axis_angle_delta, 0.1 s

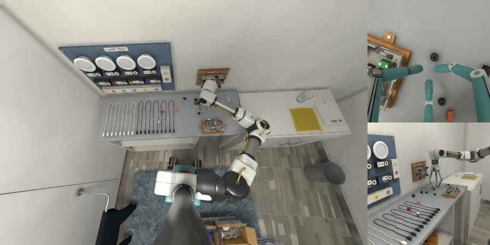R 576 -99 73, -4 0 -100, 100 1 -4, 25, tips 0 -19 200, 16 9 199, -16 10 200. Base. Camera 108 4 1041, 34 4 -94, 10 -99 0

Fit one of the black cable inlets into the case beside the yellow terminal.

position: 5.9 6.8 0.1; rotation: 0.17 -0.19 -0.97 8.3; gripper: 2.6; thumb: 0.0 0.0 0.0; index: 0.0 0.0 -0.1; middle: -0.1 0.0 0.0
base: 0.0 0.0 0.0
